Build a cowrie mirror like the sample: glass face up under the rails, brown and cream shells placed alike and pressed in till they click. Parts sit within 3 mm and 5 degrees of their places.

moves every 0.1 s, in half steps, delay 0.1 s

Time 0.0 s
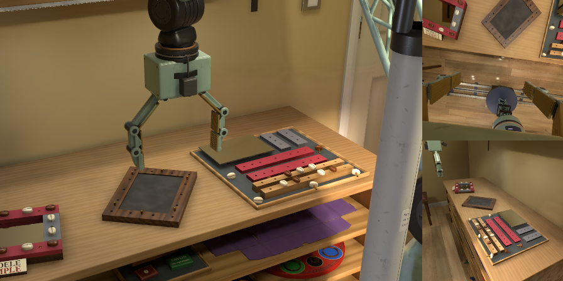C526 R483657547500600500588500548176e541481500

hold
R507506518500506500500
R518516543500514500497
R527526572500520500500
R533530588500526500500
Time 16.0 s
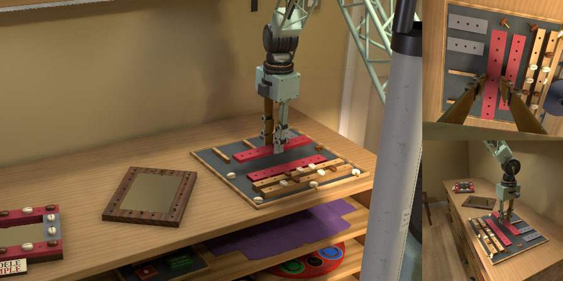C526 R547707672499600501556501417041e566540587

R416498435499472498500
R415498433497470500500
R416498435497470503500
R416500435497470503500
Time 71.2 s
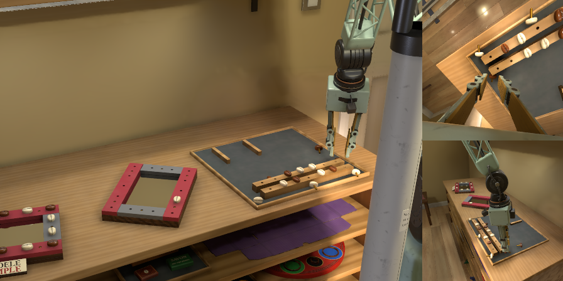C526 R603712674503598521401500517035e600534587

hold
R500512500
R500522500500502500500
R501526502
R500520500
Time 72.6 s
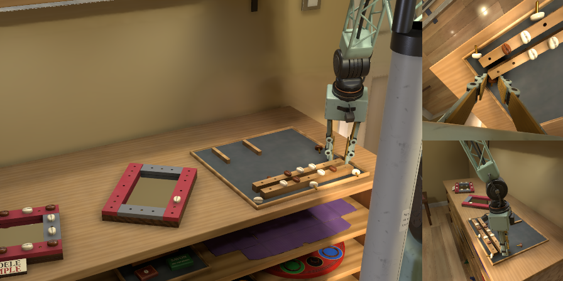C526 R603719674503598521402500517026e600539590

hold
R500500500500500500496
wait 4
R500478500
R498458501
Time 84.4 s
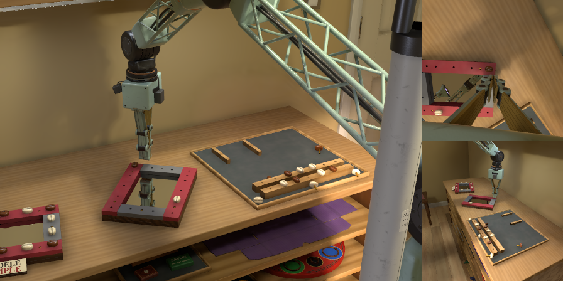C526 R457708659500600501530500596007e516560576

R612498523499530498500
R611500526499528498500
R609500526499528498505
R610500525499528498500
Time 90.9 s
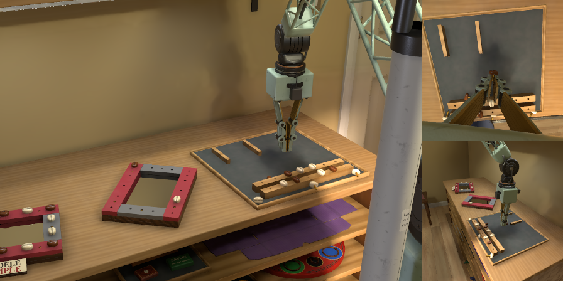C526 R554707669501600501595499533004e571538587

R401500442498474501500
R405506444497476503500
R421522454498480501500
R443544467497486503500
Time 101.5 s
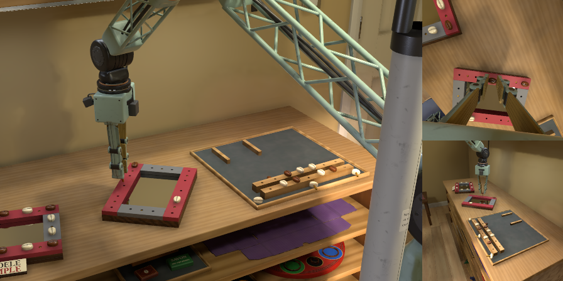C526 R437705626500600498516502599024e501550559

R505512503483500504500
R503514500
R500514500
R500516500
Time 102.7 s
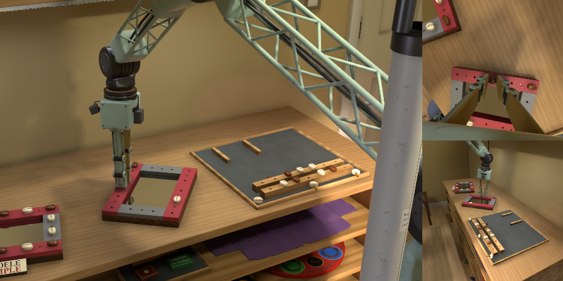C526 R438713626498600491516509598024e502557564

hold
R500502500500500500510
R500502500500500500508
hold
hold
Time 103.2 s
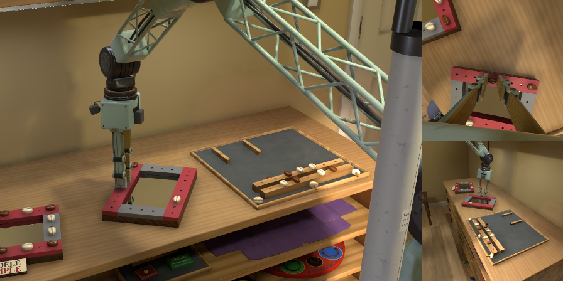C526 R438713626498600491516510598034e502557564

hold
hold
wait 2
R502486499512500498500
R505472496520500496467
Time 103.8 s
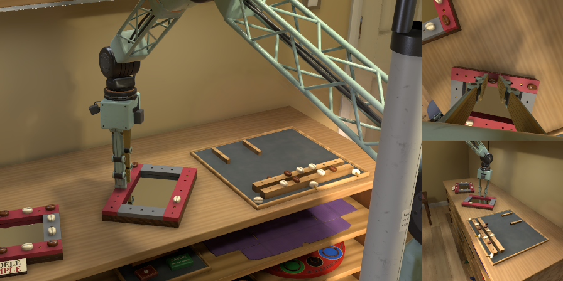C526 R438713627498600491516509598032e502556563

R502472493516500497500
hold
R501504502
hold
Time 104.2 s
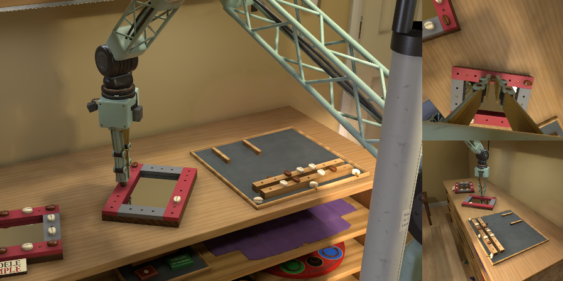C526 R439710626500600500516500599000e501550559

hold
R500504500
R500514500
R500528500
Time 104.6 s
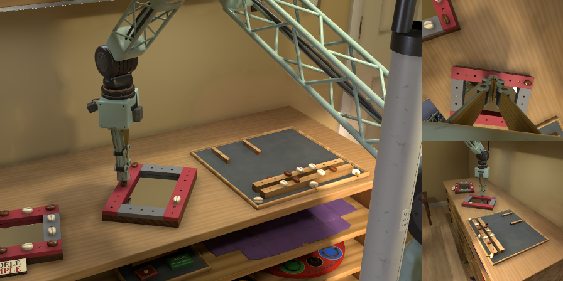C526 R439710626500600500516500599000e501551559

R500536500
R500540500
R500542500
hold
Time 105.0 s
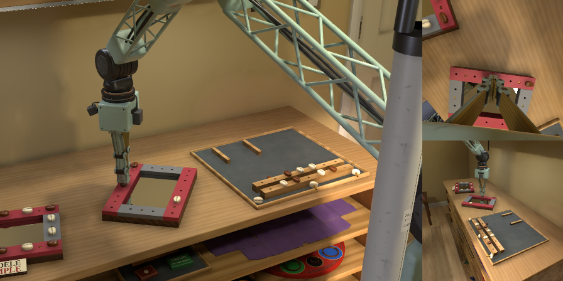C526 R439712626500600500516500599000e501552560

hold
R500518500
R506496500500502500500
R530484501500508500500
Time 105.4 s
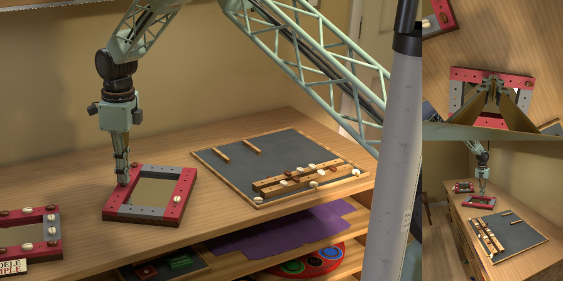C526 R439711626500600500516500599000e501551559

R558476500500514500507
R588480502500522500500
R605490503500526500509
R612498502500528500500
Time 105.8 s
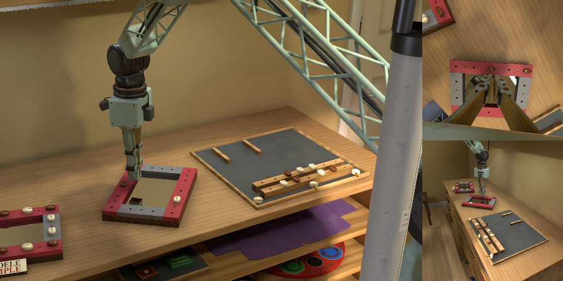C526 R453708626500600501528500596007e510542560

R612500502499530498503
R612500502497530497500
R612500502497528497503
R612498502499528498500
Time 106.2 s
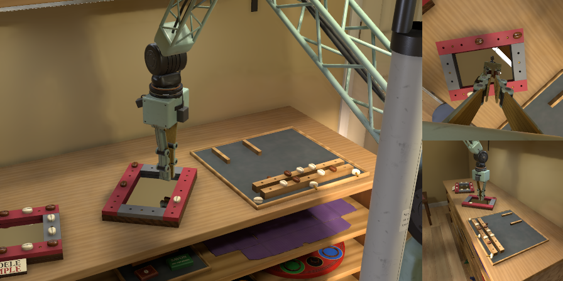C526 R476708627499600501548500588013e523534564

R612498502499528498503
R612500502497528497500
R612500502499528496503
R613502501499530496500
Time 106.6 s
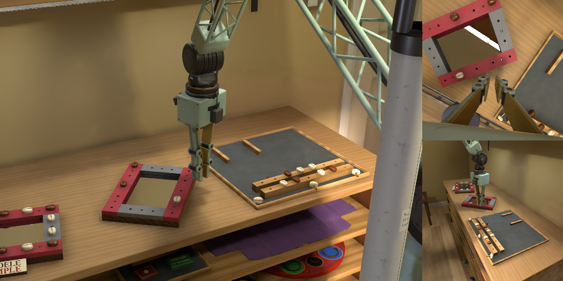C526 R500708628498600501565501576019e537528567

R612500502499530496503
R612500502497528497500
R612500502497528497503
R615500502499528498500
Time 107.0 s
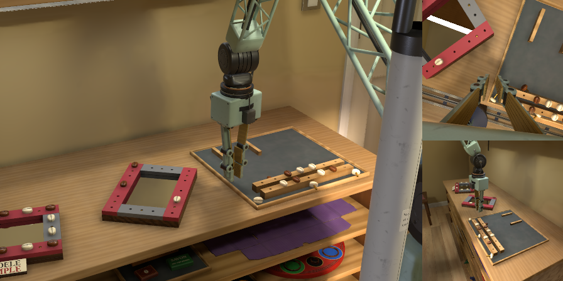C526 R523708628499600500579501561025e551524570

R612500502500528497504
R610498503500528497500
R612500502499530496503
R612500502499528496500
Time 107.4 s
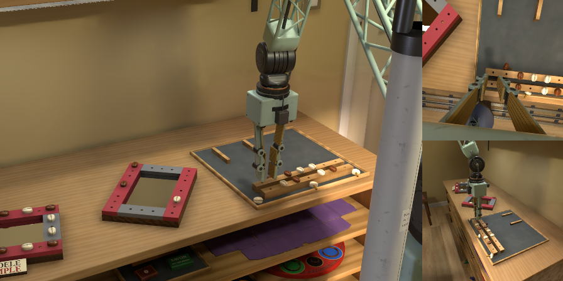C526 R547708629498600501590502543032e567521573

R611502501499528496503
R608500503499528496500
R599502502500526497500
R572508502500518497500
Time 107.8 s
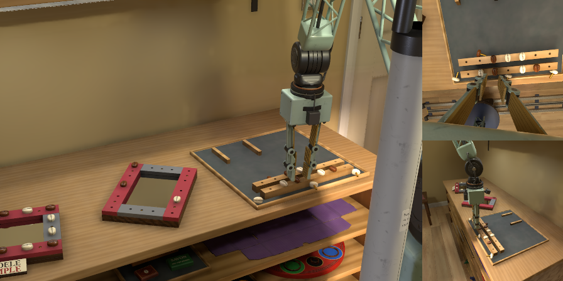C526 R570708630499600500597501523035e582519575

R543514501500510497500
R515516503499504496500
R503512500
R498508501
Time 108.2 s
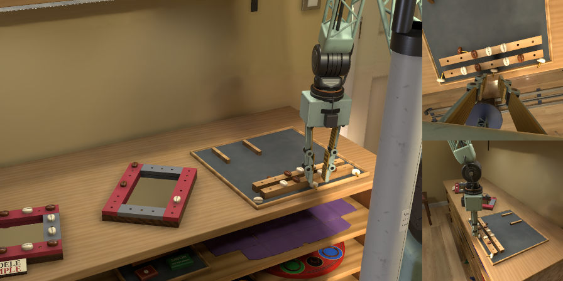C526 R578711630499600500599501516035e585521577

hold
R500502500
hold
hold
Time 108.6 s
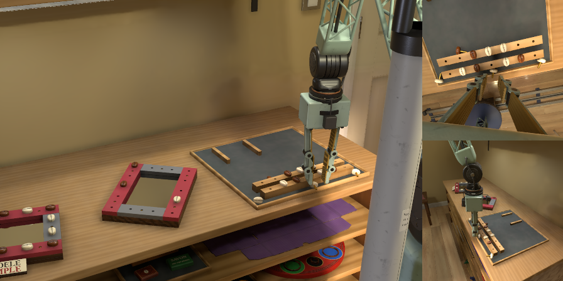C526 R578712630500600500599500516035e584522577

hold
R500500500500500500478
hold
hold
hold
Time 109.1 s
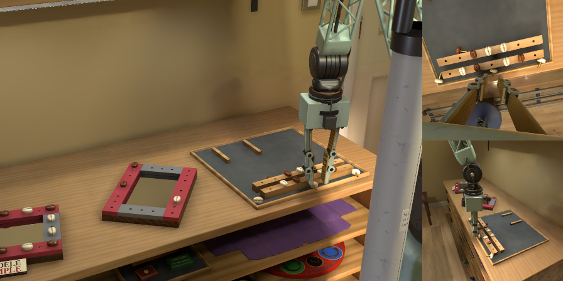C526 R578712630500600500599500516019e584522577

hold
hold
R498506501
R498518501500502500500
R500524500
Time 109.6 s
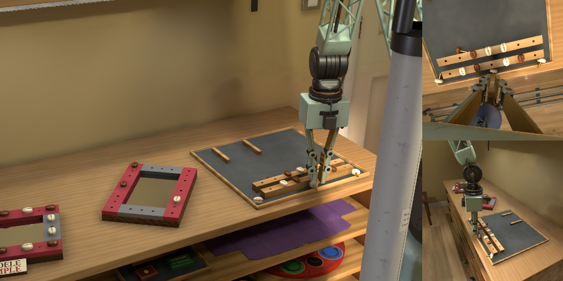C526 R578712630500600500599500516013e584523578

R500522500500502500500
R500518500
R500520500
R500516500
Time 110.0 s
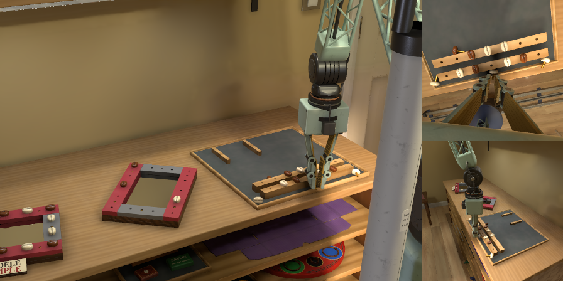C526 R578717630500600500599500515013e584526581

hold
hold
R499500498500500500487
hold
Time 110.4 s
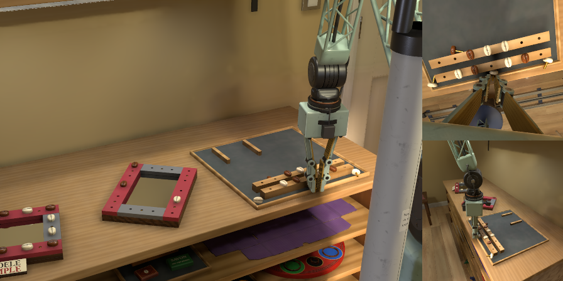C526 R578719630500600500599500515013e584527581

hold
hold
hold
hold
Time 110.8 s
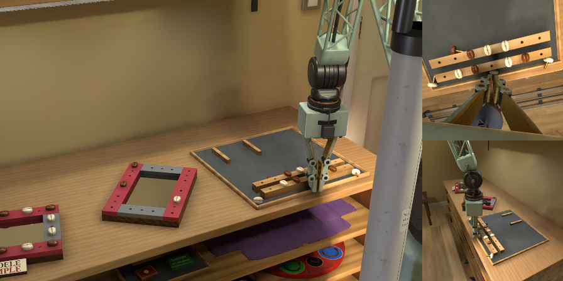C526 R578719630500600500599500515004e584527581

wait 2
R500482500
R498462501
R493446504501494502500
R481450508504486502500
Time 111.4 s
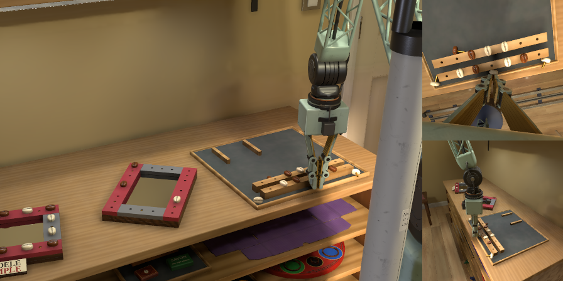C526 R578713630500600500599500515004e584522577

R468462514506478500500
R456480519507470502500
R452494520508466504500
R450498521510464505500
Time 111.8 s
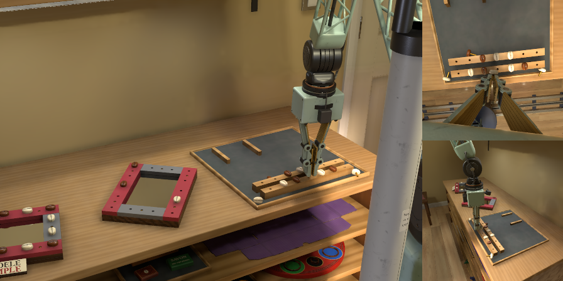C526 R570707633499600504594500533004e580519574

R449500520511466507500
R450500519511466507500
R450500521509466508500
R449500520509464508500
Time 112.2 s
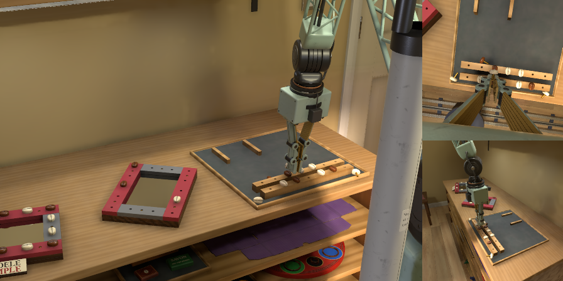C526 R560706637494599510583499556004e575519573

R450500521508464509500
R450498521508466509500
R450498521508466509500
R449500520506466510500
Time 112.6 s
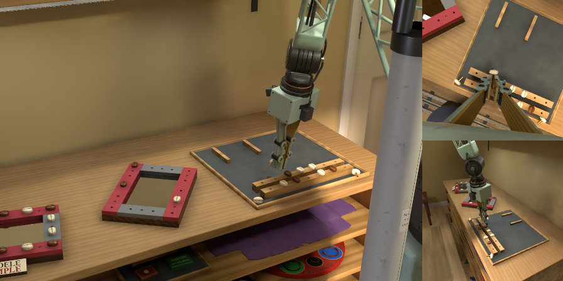C526 R549706642486598513566500575004e573521574

R449504520506466510500
R452510520506466510500
R459528517503472510500
R469542513503478510500
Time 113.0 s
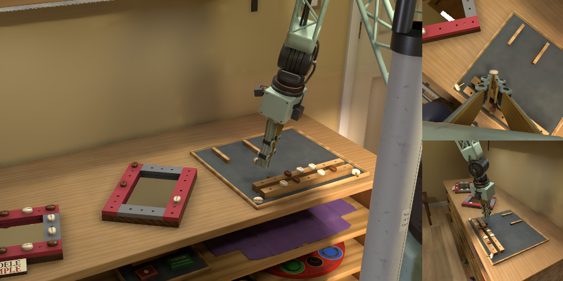C526 R539708645478597512545499589004e570526578

R482550510
R494544502503496503500
R500530500
R502520499
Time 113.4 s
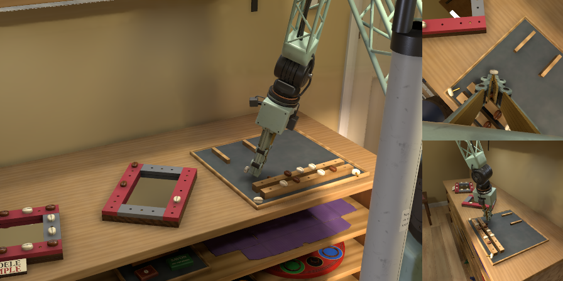C526 R535717647474596511538500592004e570533583

hold
R500504500
hold
hold
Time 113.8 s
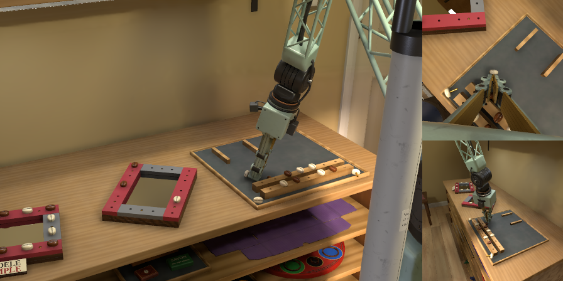C526 R535719647474596511539500592004e569534584

R500500500500500500510
R500500500500500500507
hold
hold
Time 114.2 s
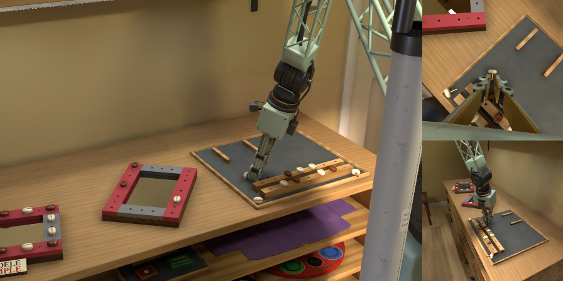C526 R535719647474596511539500592016e569534584

R500490500
R500472500
R496464501497500497508
R490474503494498490500
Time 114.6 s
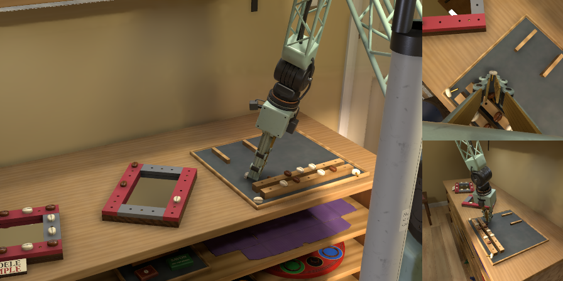C526 R535715647474596511539500592013e569530581

R484488506491498484500
R482494507492496481509
R479494510491496477500
R478496511491496474505
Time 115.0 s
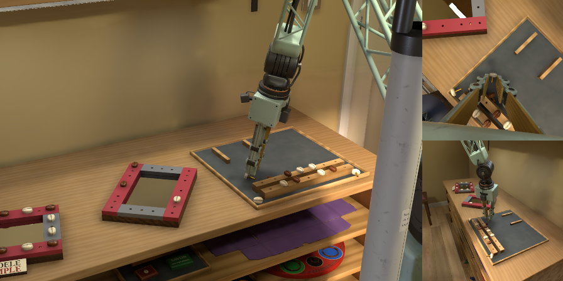C526 R532712648485599505537501593030e562532580

R481496508493498477500
R487496506496498483500
hold
R497500503499500496500
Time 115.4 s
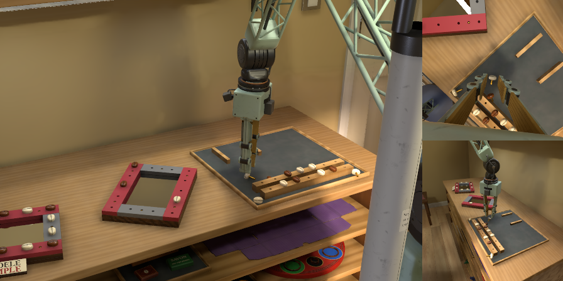C526 R529712649499600500535500594035e554535580

hold
hold
hold
hold
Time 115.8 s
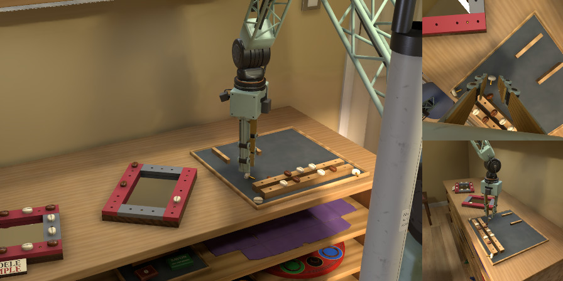C526 R528712650500600500535500594035e553535580

R500502500
R500510497500506500500
R500518497500510500500
R499522498500508500500
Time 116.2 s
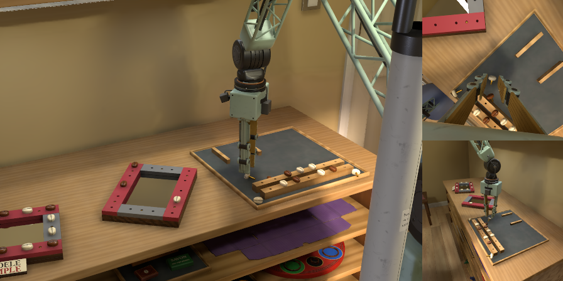C526 R528714649500600500539500592035e553536581

R500522500
R500524500
R500522500
R500512500
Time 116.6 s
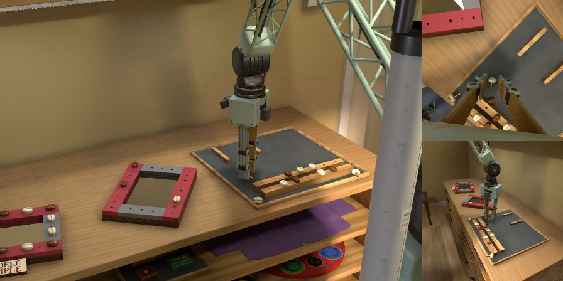C526 R528718649500600500540500592035e552540583

hold
hold
R500500500501502502488
hold
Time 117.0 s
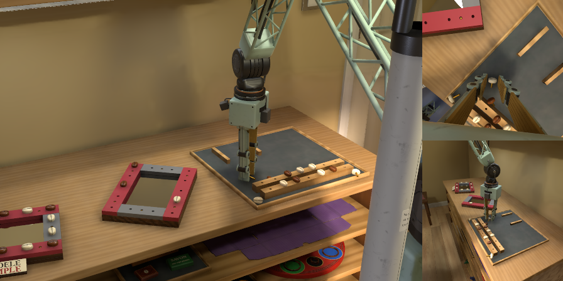C526 R528719649500600500540500591035e553540583

R500500500500500500500
hold
R500500500500500500496
hold
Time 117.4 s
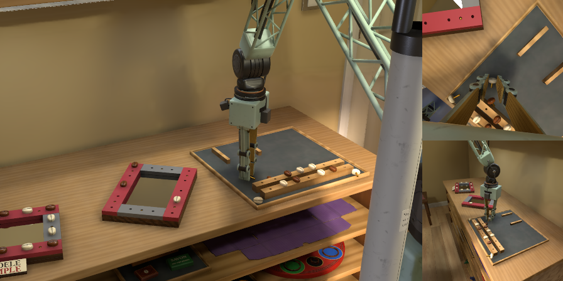C526 R528719649500600500541500591025e553540583

hold
R500480500
R497458500
R486440499500498500500
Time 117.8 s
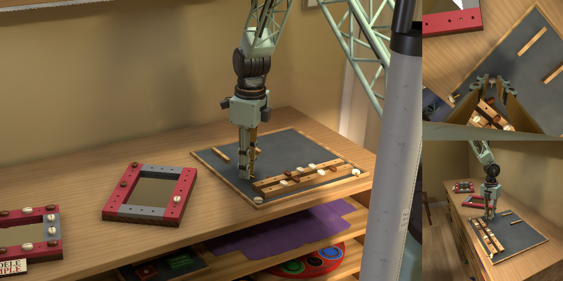C526 R528714649499600501541500591025e553537581

R469446497
R436462496499496498500
R405482497499492498500
R387498496500490500500
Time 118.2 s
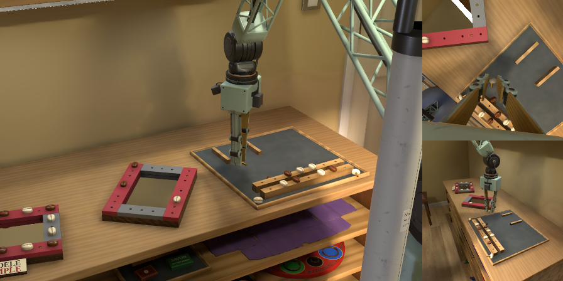C526 R516706649500600500537500593025e547533576

R384502493501492502500
R384500493501492504500
R384500493501492504500
R385502495500492503500
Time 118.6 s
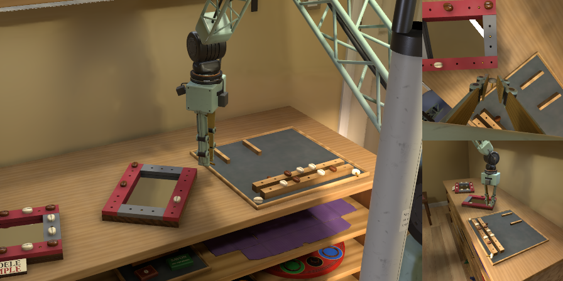C526 R492706647500600500532500595025e533539573

R385502495501492504500
R385500495501490504500
R385500495501490504500
R383502495501492504500
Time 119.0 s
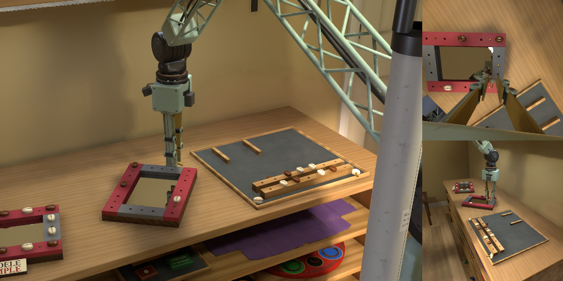C526 R468706646500600500525500597025e519546570

R384502493501492504500
R385500495503492503500
R387502494503492503500
R391504495501492504500
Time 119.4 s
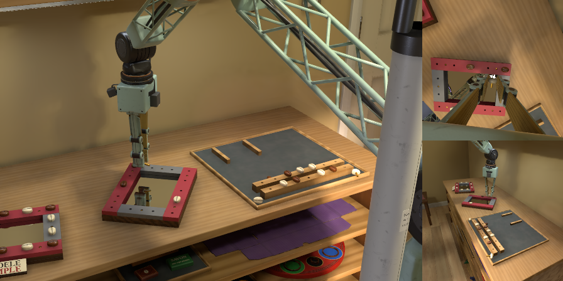C526 R443706644500600500520500598025e506557567

R400510496501492504500
R431518499
R463528500
R490522501502498506500
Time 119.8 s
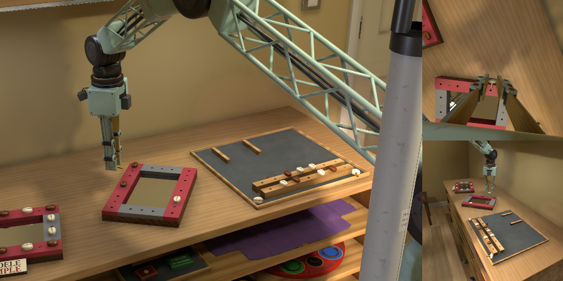C526 R428709643500600500516500599025e498567566

R498514501
R503506500
R501504502
hold
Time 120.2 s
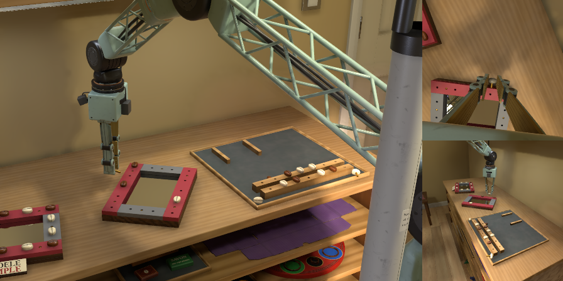C526 R428711643497600501515500599025e498567566

hold
hold
R503522500499500498500
R504542499500500497500
R504546499
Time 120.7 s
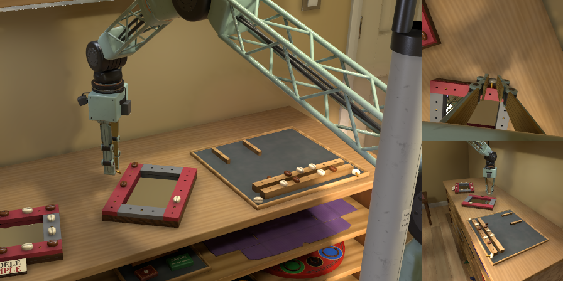C526 R428714643498600500515500599025e497570567

R504528499
R506498500500500500500
R509480498
R510472497
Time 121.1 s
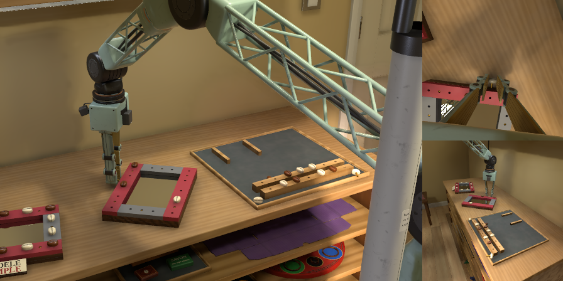C526 R429718643499600500515500599025e497570567

R513476497
R514484498
R516484497499500496500
R516490497
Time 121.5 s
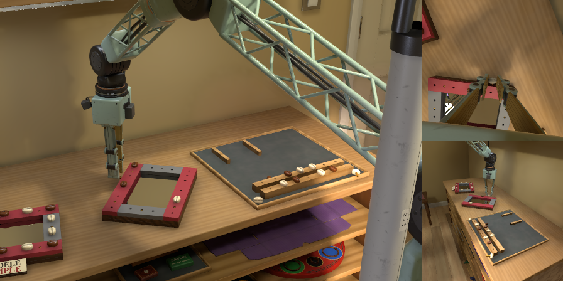C526 R432713642498600500515500599025e499566567

R515490496
R507478499
R500464500
R504460499
